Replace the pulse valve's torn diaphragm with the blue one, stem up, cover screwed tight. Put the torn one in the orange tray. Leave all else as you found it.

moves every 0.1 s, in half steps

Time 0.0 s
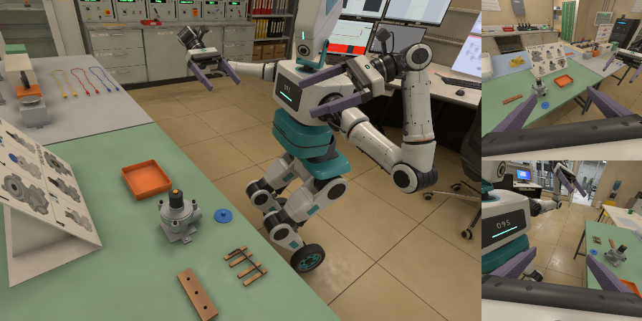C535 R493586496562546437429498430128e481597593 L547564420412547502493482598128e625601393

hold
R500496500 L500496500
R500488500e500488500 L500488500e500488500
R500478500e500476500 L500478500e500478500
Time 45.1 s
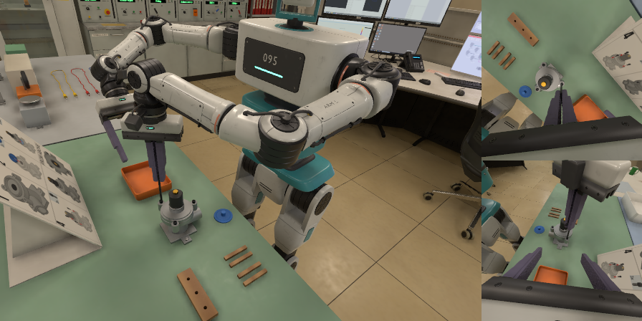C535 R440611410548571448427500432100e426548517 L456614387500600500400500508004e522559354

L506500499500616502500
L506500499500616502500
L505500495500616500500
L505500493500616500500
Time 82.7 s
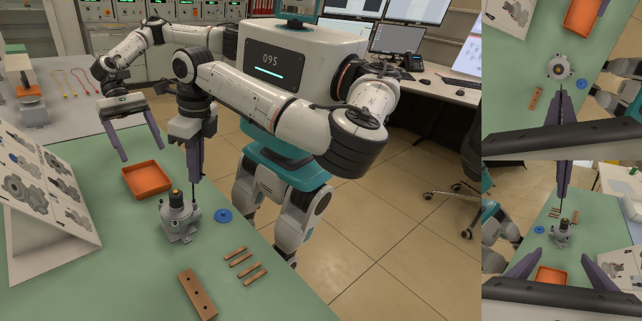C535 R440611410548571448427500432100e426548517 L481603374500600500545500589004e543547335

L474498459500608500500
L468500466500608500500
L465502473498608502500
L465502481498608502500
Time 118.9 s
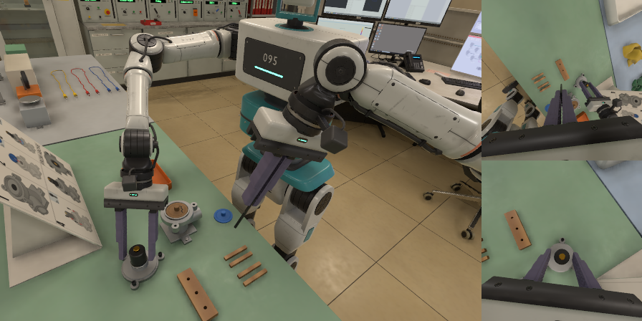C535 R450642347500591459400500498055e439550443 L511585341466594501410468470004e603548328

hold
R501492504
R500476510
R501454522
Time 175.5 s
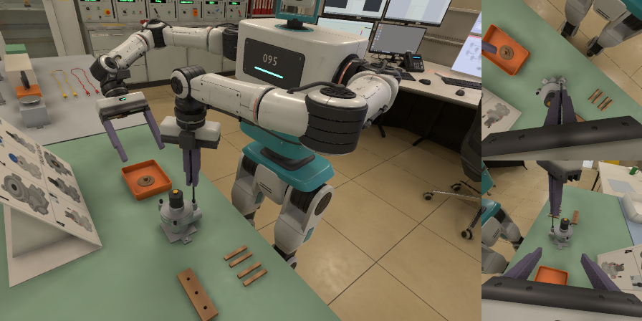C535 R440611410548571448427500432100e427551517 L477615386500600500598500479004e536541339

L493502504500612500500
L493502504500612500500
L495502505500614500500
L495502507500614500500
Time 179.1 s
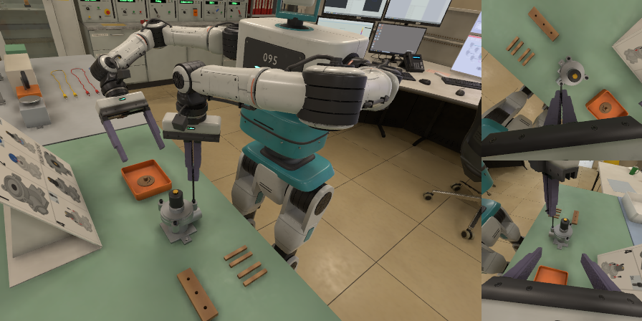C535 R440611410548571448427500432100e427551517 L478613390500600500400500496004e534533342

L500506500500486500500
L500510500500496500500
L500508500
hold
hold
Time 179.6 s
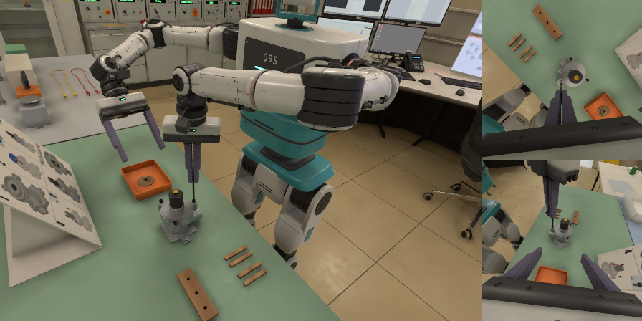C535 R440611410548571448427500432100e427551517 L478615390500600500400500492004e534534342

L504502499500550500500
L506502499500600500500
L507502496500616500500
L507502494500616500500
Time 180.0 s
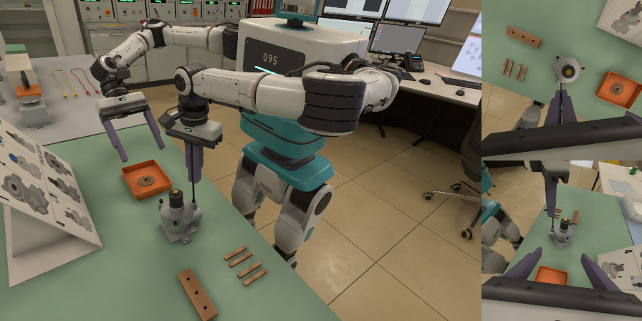C535 R440611410548571448427500432100e427551517 L479615390500600500413500549004e535535341

L507502494500616500500
L505502493500618500500
L502502491500618500500
L500502492500616500500e503504497
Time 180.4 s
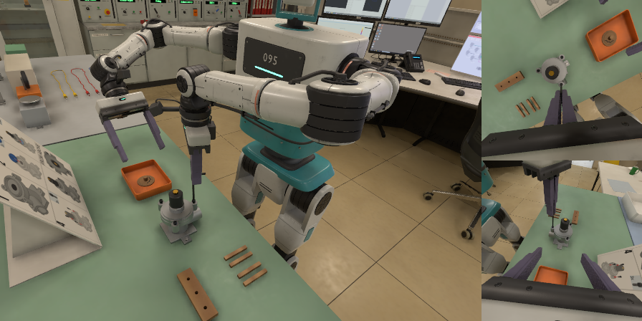C535 R440611410548571448427500432100e427551517 L480615388500600500483500599004e536538340

L500502492500616500500e503502497
L498502492500618500500
L496502493500618500500
L494502493500616500500
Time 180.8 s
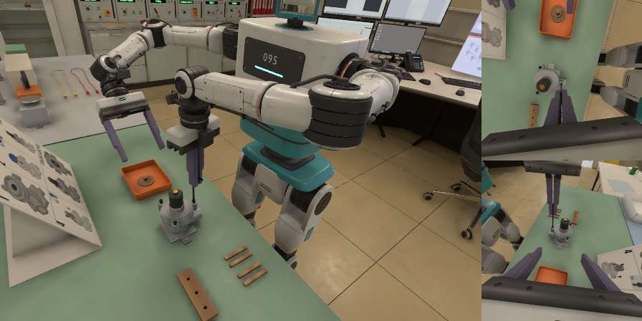C535 R440611410548571448427500432100e427551517 L479615387500600500567500575004e537539339

L493502495500616500500
L493502497500616500500
L492502500498616500500
L492502502498616500500
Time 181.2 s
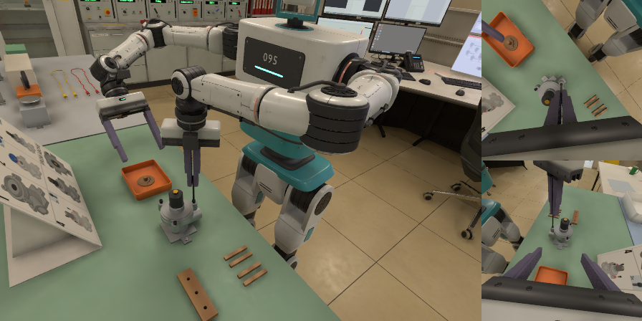C535 R440611410548571448427500432100e427551517 L478615386500600500600500496004e536541339

L492502502500616500500
L493502504502618500500e497498503
L495502505500618500500e493496506
L495502507498616500500
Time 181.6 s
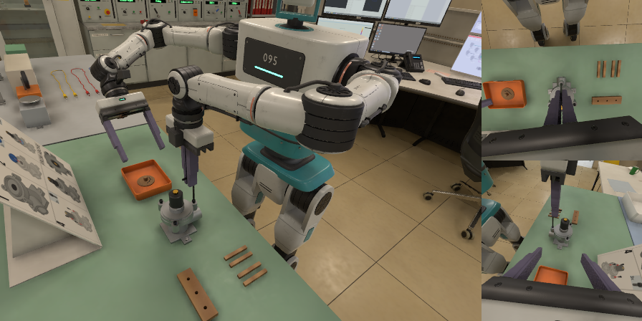C535 R440611410548571448427500432100e427551517 L476615387500600500559500419004e535541340

L497502507500616500500
L500502508500616500500
L502502508500616500500
L502500508500610500500
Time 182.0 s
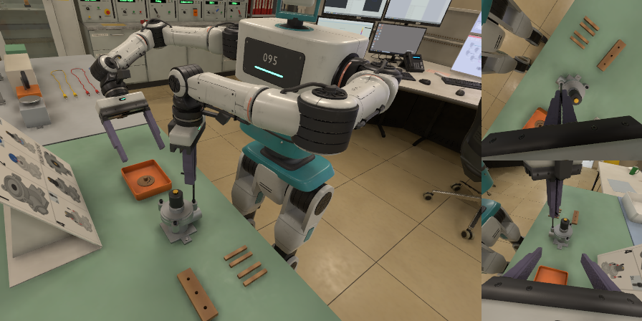C535 R440611410548571448427500432100e427551517 L476615388500600500475500403004e534543341

L501496504500568500500
L500490502500514500500
L499490496500454500500
L499496494500406500500
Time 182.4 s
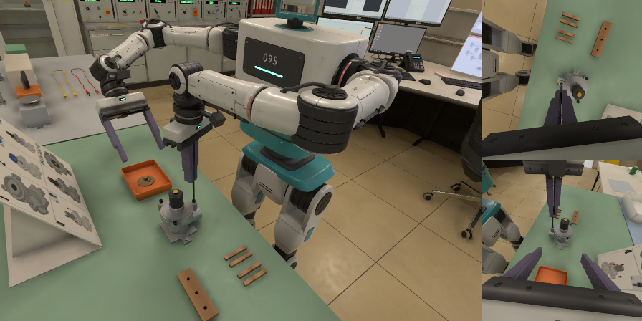C535 R440611410548571448427500432100e427551517 L476614389500600500461500408004e534542341

L498500492502386500500
L500500492502384500500e505490497
L502500491500384500500
L505500493500384500500
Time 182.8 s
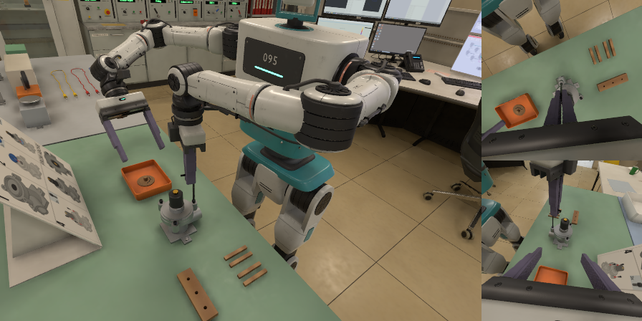C535 R440611410548571448427500432100e427551517 L476614387500600500546500411004e535541340

L505500495500384500500
L505500497502382500500
L508500498502382500500
L508500498500384498500
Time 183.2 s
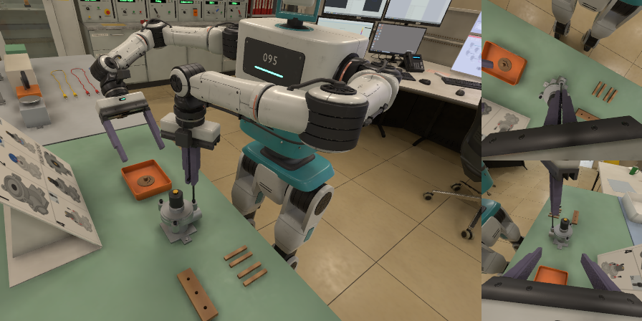C535 R440611410548571448427500432100e427551517 L477614386500600501598500481004e536540339

L508500498500384498500e504484499
L509500502500382500500e504486499
L507498505500382500500e502494500
L505500505500384500500
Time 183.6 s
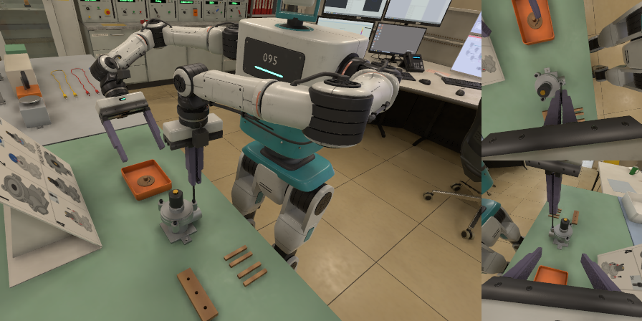C535 R440611410548571448427500432100e427551517 L479614386500600500576500564004e537538339

L504500507500384500500
L504500507500384500500
L502500508500382500500e497486505
L500500508500382500500e497484505
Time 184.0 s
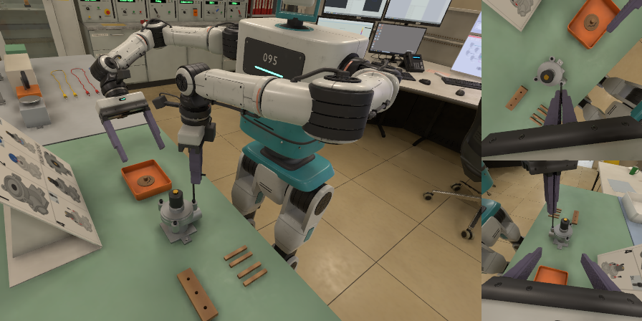C535 R440611410548571448427500432100e427551517 L480614388500600500498500600004e537536340

L498500509500384500500e493486508
L497500507500384500500
L493498506500382500500
L493500506500384500500
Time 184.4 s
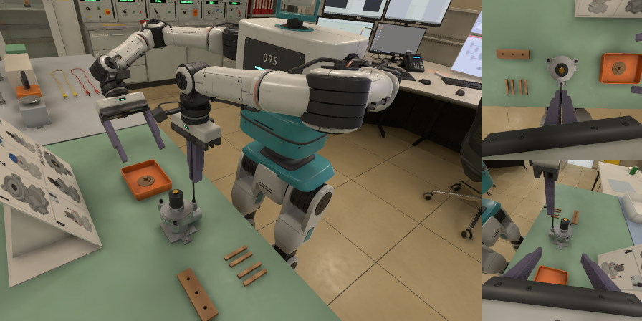C535 R440611410548571448427500432100e427551517 L479613389500600500421500561004e535533341

L495500503500396500500
L494500501500412500500
L496500499502440500500
L498502500502466500500
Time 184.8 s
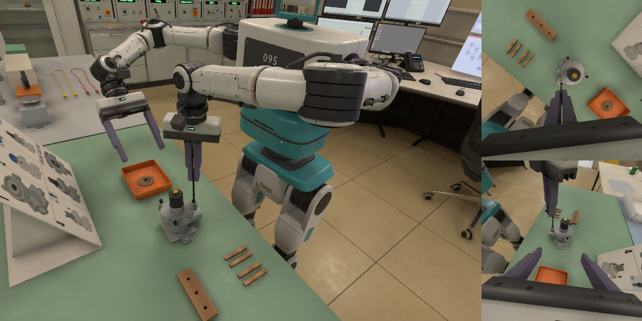C535 R440611410548571448427500432100e427551517 L478614390500600500400500500004e534532342

L498506500500484500500
L500510500
hold
L500502500
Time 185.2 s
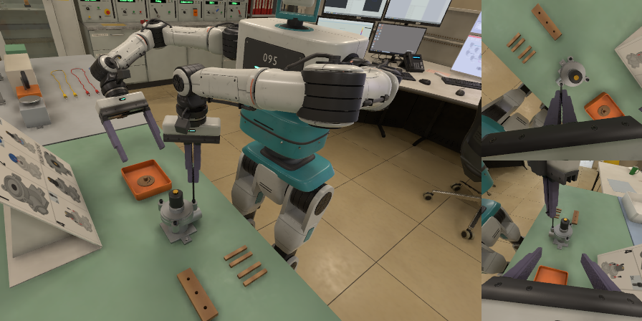C535 R440611410548571448427500432100e427551517 L478615390500600500400500493004e534533342

hold
hold
L504502499500550500500
L508502498500600500500
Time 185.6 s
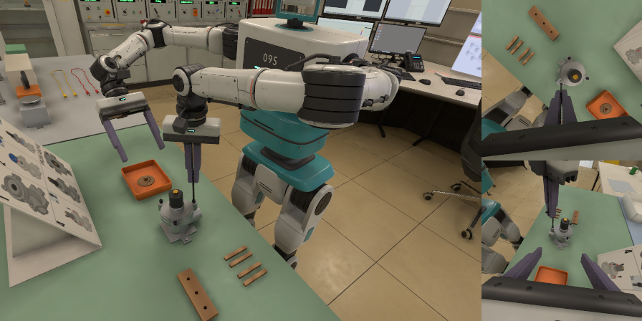C535 R440611410548571448427500432100e427551517 L478615390500600500400500508004e534533342

L507502496500614500500
L507502496500616500500e505506495
L507502494500618500500e507502494
L505502493500616500500
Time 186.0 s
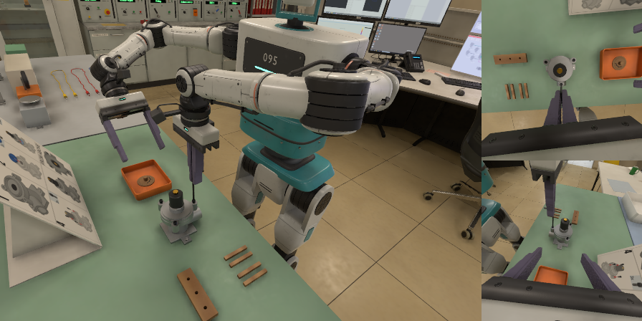C535 R440611410548571448427500432100e427551517 L479615389500600500443500582004e536535341

L502502491500616500500
L500502492500616500500
L500502492500616500500
L498502492500616500500
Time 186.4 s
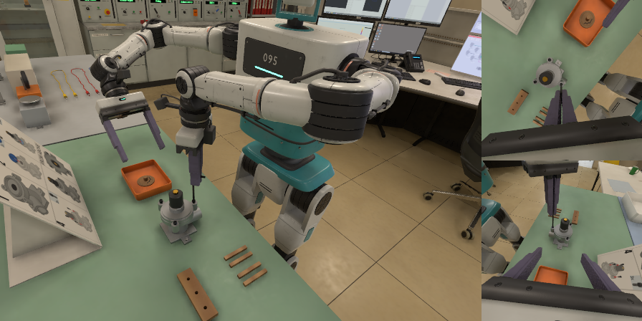C535 R440611410548571448427500432100e427551517 L480615387500600500528500596004e537537340

L496502493500616500500
L494502493500616500500
L493502495500616500500
L493502497500616500500e495504503
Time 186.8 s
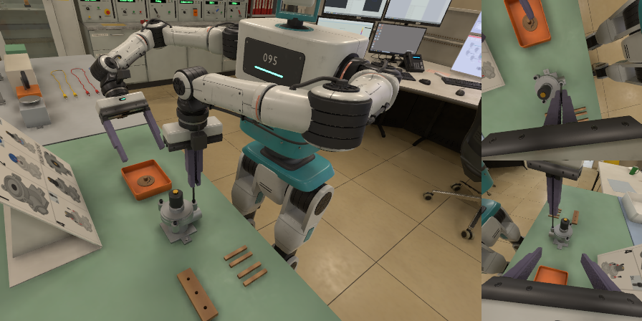C535 R440611410548571448427500432100e427551517 L479615386500600501592500539004e537540339

L492502500498616500500
L492502502498616500500
L492502502500616500500
L493502504502618500500
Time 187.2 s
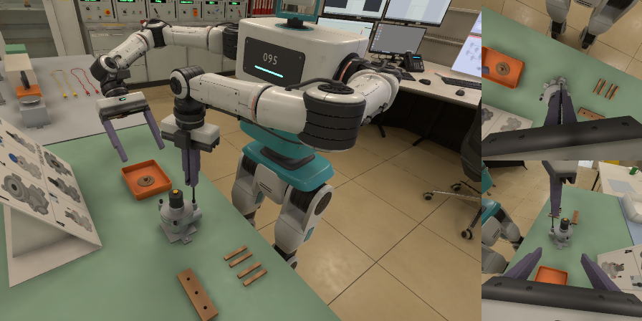C535 R440611410548571448427500432100e427551517 L477615386500600500588500453004e536541340

L495502505500618500500
L495502507500616502500
L497502507500616500500
L498502509500616500500e493498506
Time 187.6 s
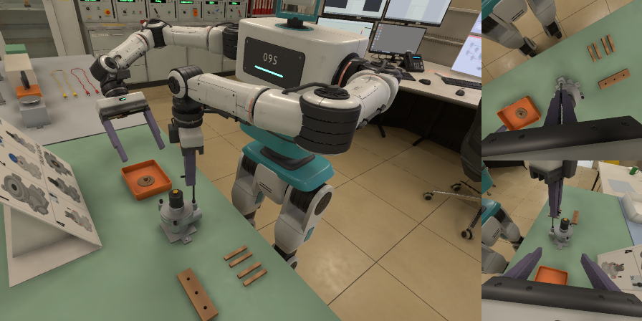C535 R440611410548571448427500432100e427551517 L476615387500600500518500402004e534542341

L500502508500616500500
L502500508500608500500
L503496503500566500500
L500490502500514500500
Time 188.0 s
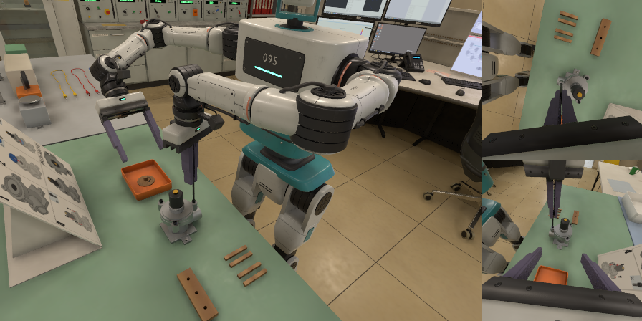C535 R440611410548571448427500432100e427551517 L476615389500600500449500414004e534542341

L500490498500454500500
L499496494500406500500
L498500490500388500500
L500500492502384500500
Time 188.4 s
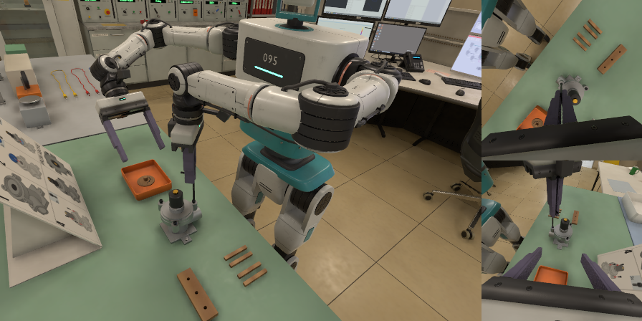C535 R440611410548571448427500432100e427551517 L476614388500600500503500400004e534541341

L503500493502382500500e505490497
L505500493500384500500
L505500495500384500500
L507500494500384500500
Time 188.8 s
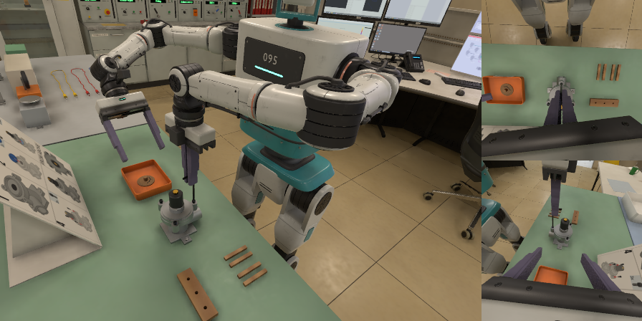C535 R440611410548571448427500432100e427551517 L477614386500600500580500440004e536540340

L507500496500384498500
L508500498500382500500
L506500501500382500500e507488496
L507498503502384500500
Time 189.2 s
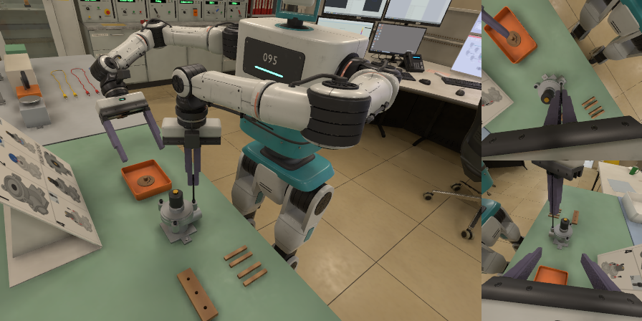C535 R440611410548571448427500432100e427551517 L478614386500600500597500525004e537538339

L507498505502384500500
L507500505500382500500
L506500507500382500500
L502500508500384500500e497486505
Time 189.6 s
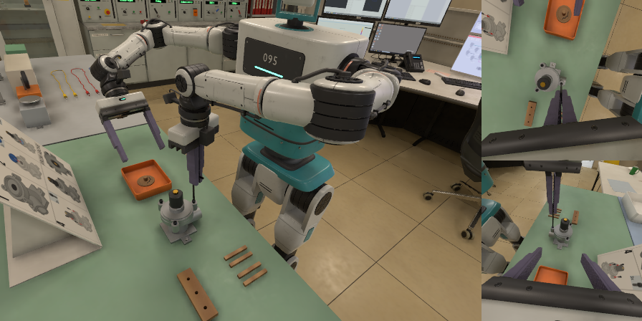C535 R440611410548571448427500432100e427551517 L480614387500600500541500591004e537537339

L500500508500384498500e493484508
L500500508500382498500e493486508
L497500507500382500500
L495500507500384500500
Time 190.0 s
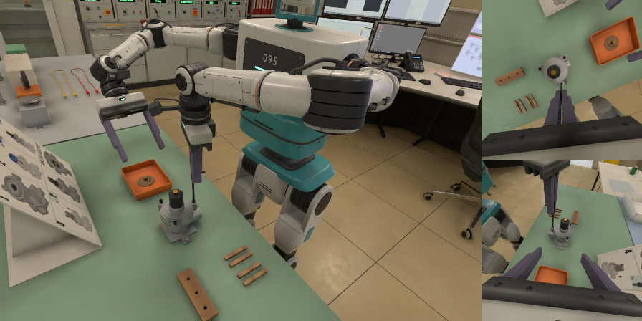C535 R440611410548571448427500432100e427551517 L479614389500600500454500589004e536533341

L495500507500384500500
L495500505500386500500
L495500503500396500500
L494500501500410500500
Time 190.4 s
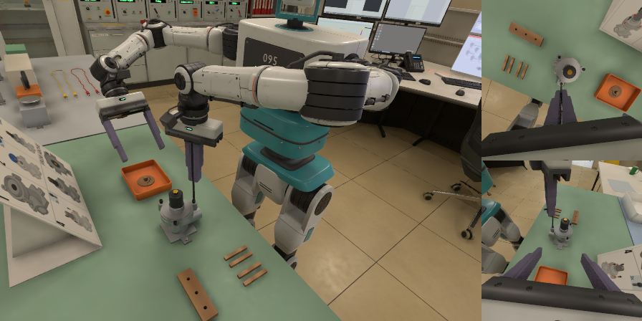C535 R440611410548571448427500432100e427551517 L478614390500600500403500525004e535531342

L496500499500438500500
L498502500500466500500
L498506500500486500500
L498510500
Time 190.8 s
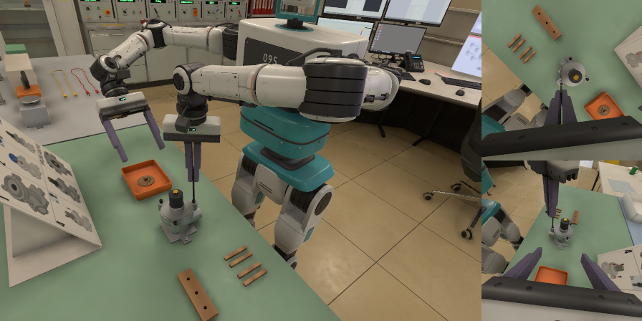C535 R440611410548571448427500432100e427551517 L478614390500600500400500493004e534531343

hold
L500502500500500500500
hold
hold
L504502499500550500500e503498497
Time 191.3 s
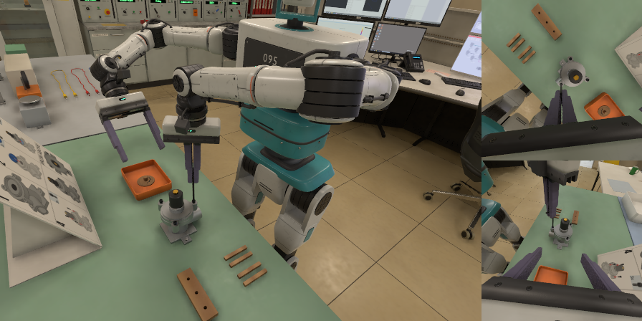C535 R440611410548571448427500432100e427551517 L478615390500600500400500498004e534531343

L508502498500600500500
L507502496500614500500
L507502496500614500500
L505502495500616500500
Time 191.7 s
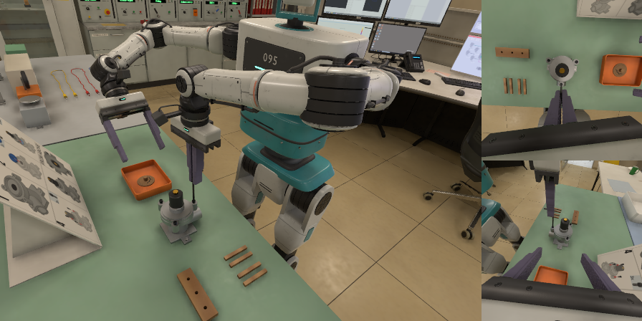C535 R440611410548571448427500432100e427551517 L479615389500600500434500575004e535533341

L505502493500616500500
L502502491500616500500
L500502492500616500500
L498502492500616500500
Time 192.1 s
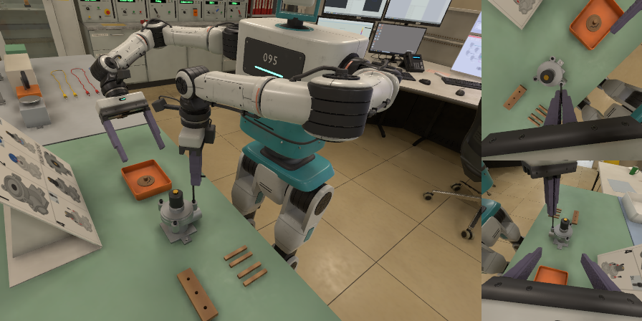C535 R440611410548571448427500432100e427551517 L480615388500600500517500599004e537536340

L498502492500616500500e503502497
L496502493500616500500
L494502493500616500500
L493502495500616500500
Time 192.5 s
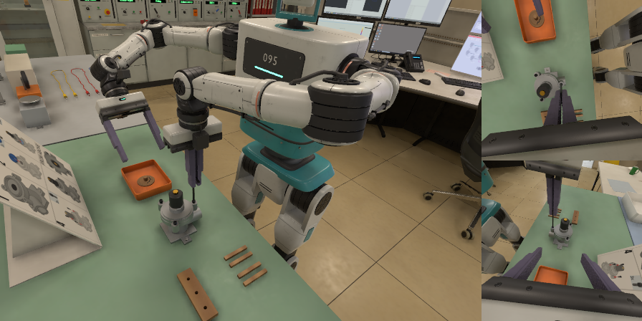C535 R440611410548571448427500432100e427551517 L479615386500600500587500549004e537538340

L493502497500616500500
L492502500500616502500
L492502500500618500500
L492502502500618500500
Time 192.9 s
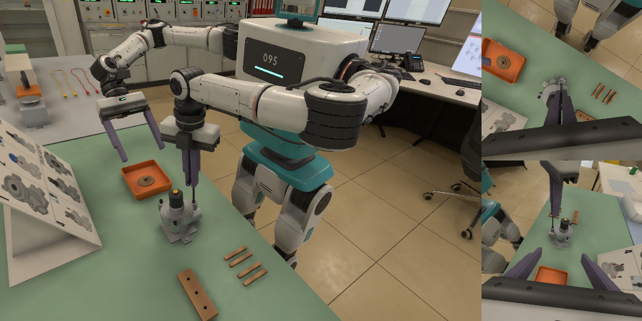C535 R440611410548571448427500432100e427551517 L477615386500600500593500463004e536540340

L493502504500616500500e495504503
L495502505500616502500e493498506
L495502507500616502500
L498502509500616500500
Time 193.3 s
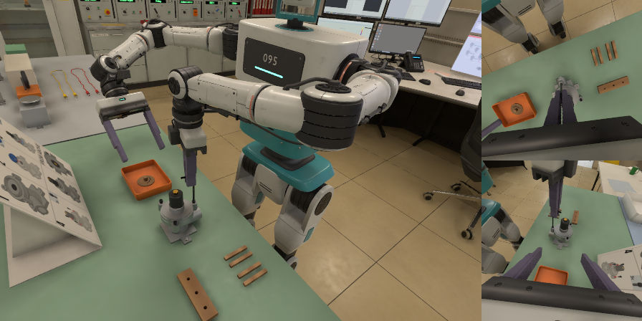C535 R440611410548571448427500432100e427551517 L476615387500600500530500405004e535540341

L498502509500616500500
L500502508500616500500
L502500508500608500500
L503496503500566500500
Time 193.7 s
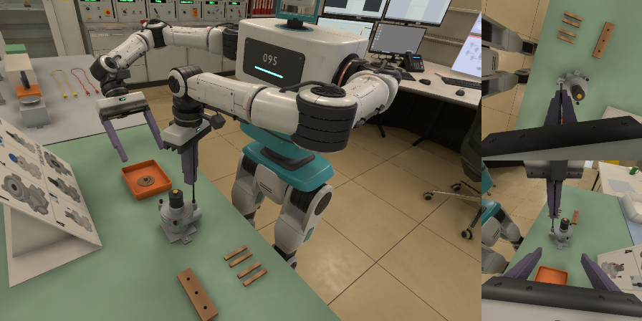C535 R440611410548571448427500432100e427551517 L476615389500600500451500413004e534542341

L500490502500514500500
L500490498500454500500
L499496494500408500500
L498500490500388500500e505490497
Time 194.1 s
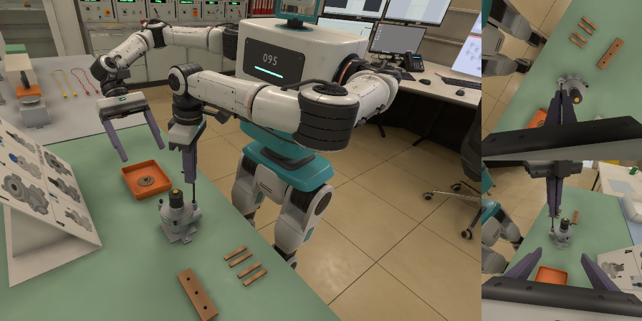C535 R440611410548571448427500432100e427551517 L476614388500600500493500400004e534541341

L500500492500384500500e505488497
L503500493500382500500e505492497
L505500493500382500500
L505500493502384500500
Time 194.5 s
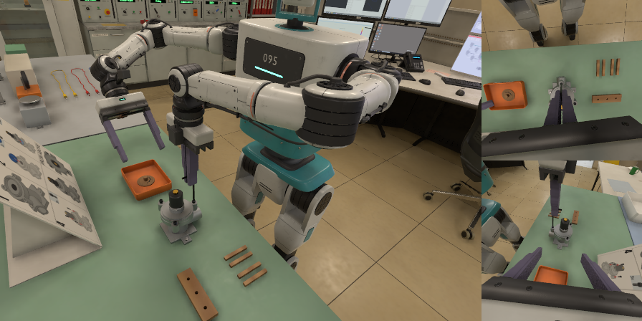C535 R440611410548571448427500432100e427551517 L476614386500600500573500432004e535539341

L505500495502384500500
L508500498500384500500
L508498500500384500500e504486499
L508500500500382500500e504486499
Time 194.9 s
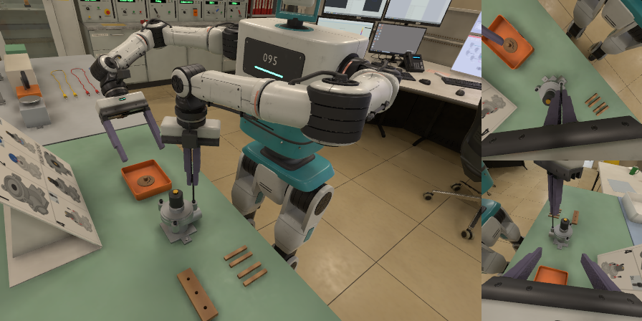C535 R440611410548571448427500432100e427551517 L478614386500600500599500514004e537538340

L509500502500382500500e504488499
L507500505500384500500
L505500505500384500500
L503500505502382500500
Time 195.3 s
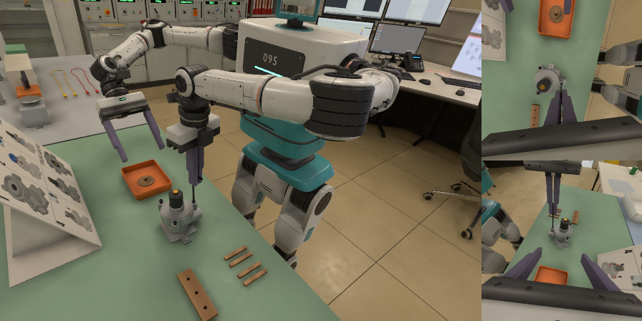C535 R440611410548571448427500432100e427551517 L479614387500600500551500586004e537536340

L504500507502382500500
L502500508500384498500e493486508
L500500508500384498500e492482510
R500500500 L497498507500382500500
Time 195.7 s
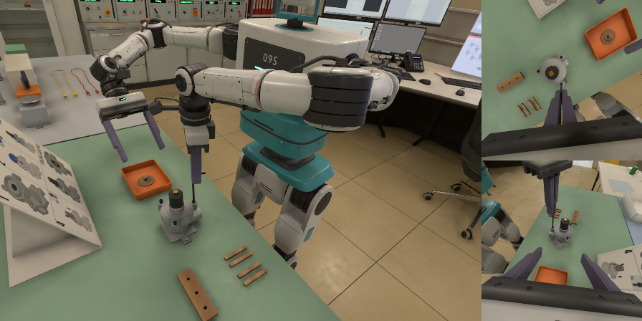C535 R440611410548571448427500432100e427551517 L480614388500600500464500593004e536533341

L495500507500382500500
L495500507500384500500
L493500506500386500500
L495500503500396500500
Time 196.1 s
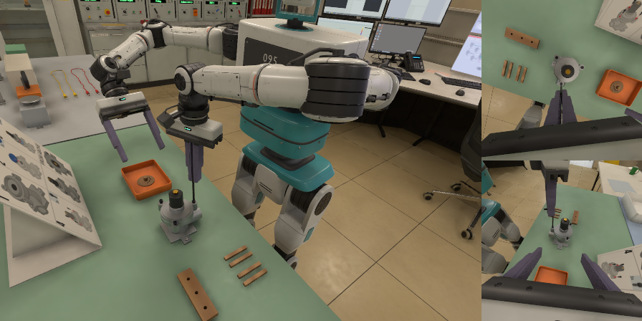C535 R440611410548571448427500432100e427551517 L478614390500600500406500533004e535531342

L494500501500410498500
L496500499500438500500
L498500498500466500500
L500506500500486500500
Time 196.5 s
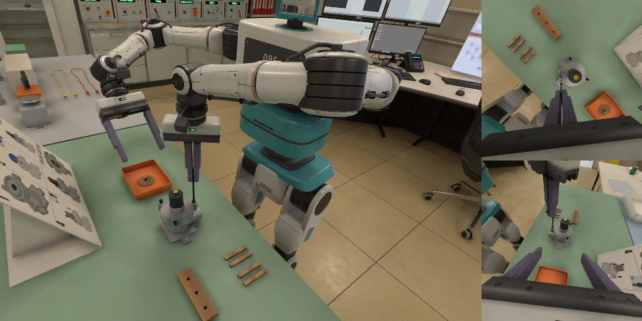C535 R440611410548571448427500432100e427551517 L478614390500600500400500493004e534529343

L500510500
L500508500
hold
hold
L504502499500548500500e500500500
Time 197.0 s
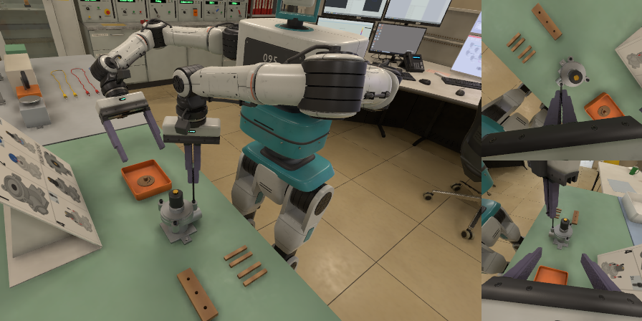C535 R440611410548571448427500432100e427551517 L478615390500600500400500492004e534530343

L506502499500596500500
L508502498500612500500
L507502496500614500500
L505502495500614500500
